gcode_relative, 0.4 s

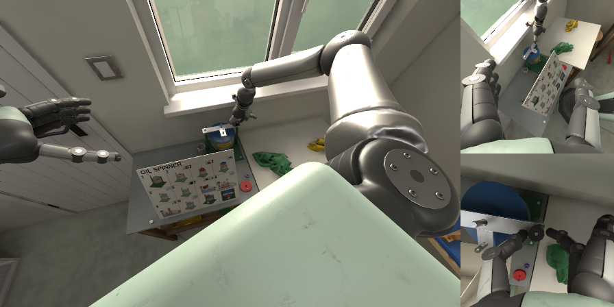R 612 -413 213, 27 -5 -96, -5 -100 4, 30, tips 0 -25 145, 23 98 133, 0 22 147, -23 101 130. L 457 87 585, 23 -78 -58, -97 -15 -18, 126, tips 0 76 145, 23 -74 147, 0 -74 147, -23 -74 147. Base. Camera 114 -38 838, 46 -30 -84, -54 -84 0

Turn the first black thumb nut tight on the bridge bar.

T1 G91 G1 X-1.0 Y1.8 Z0.2 A0.0 B0.0 C-14.2 S8.3
T1 M100 (thumb) 0.0 5.8 -1.9
T1 M100 (index) 0.0 -1.1 1.7
T1 M100 (middle) 0.0 -11.7 -4.3
T1 M100 (ring) 0.0 -3.2 3.2
